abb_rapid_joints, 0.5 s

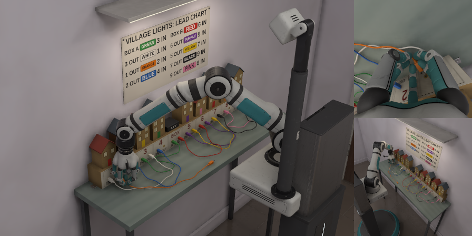R joints -41 45 81 -1 52 43, 541 415 894, 3 0 -100, 100 -1 3, 21, tips 0 -16 146, 15 -5 147, 12 15 148, -12 16 148, -15 -5 146. Torso joints 667. Base. Camera -800 1597 2229, 58 -64 -50, -74 -67 1
MoveAbsJ [-41.2,45.0,81.5,-1.4,51.8,42.5], vmax, fine, tool0;
g_MoveTo 21.0;
Set_thumb [0.0,-16.4,146.3];
Set_index [15.1,-5.2,146.5];
Set_middle [12.1,15.3,147.6];
Set_ring [-11.9,15.7,148.1];
Set_little [-15.3,-5.1,146.5];
Set_torso [666.5];
Set_base [0.0,0.0,0.0];

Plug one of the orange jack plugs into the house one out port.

MoveAbsJ [-40.9,45.5,80.5,-1.4,52.2,42.2], vmax, fine, tool0;
g_MoveTo 4.4;
Set_thumb [0.0,-16.5,146.3];
Set_index [14.9,-5.5,146.8];
Set_middle [2.7,12.7,144.7];
Set_ring [-2.9,11.1,143.9];
Set_little [-15.1,-5.4,146.8];
Set_base [0.1,0.1,0.0];
